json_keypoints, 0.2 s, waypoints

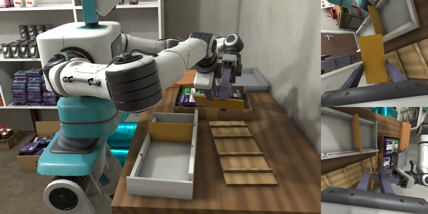R 456 -46 225, 23 63 -74, 26 70 67, 30. L 508 -3 167, -25 -70 -67, 22 63 -74, 79. Base. Camera 307 -918 560, -2 91 -40, 100 1 -3
{"right": {"points": [428.6, -121.4, 314.2, 449.5, -63.7, 208.1, 462.3, -28.5, 241.7]}, "left": {"points": [538.3, 80.7, 246.8, 519.3, 27.9, 129.7, 497.2, -34.6, 203.5]}, "base": [0.0, 0.0, 0.000]}

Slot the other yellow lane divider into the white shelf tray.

{"right": {"points": [431.3, -116.3, 309.2, 452.2, -58.5, 203.1, 465.0, -23.4, 236.7]}, "left": {"points": [538.3, 80.8, 247.0, 518.5, 25.6, 132.8, 498.0, -32.0, 200.6]}, "base": [-0.1, 0.0, 0.000]}
